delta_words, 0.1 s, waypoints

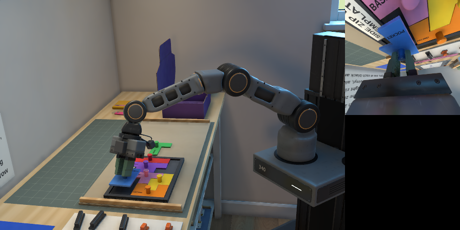R -184 557 1021, -23 89 -39, 86 0 -51, 16. Base. Camera 1451, -2 35 94, 100 6 0

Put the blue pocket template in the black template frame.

R left 2 down 18 near 6 ccw 1 close 16 B500500500
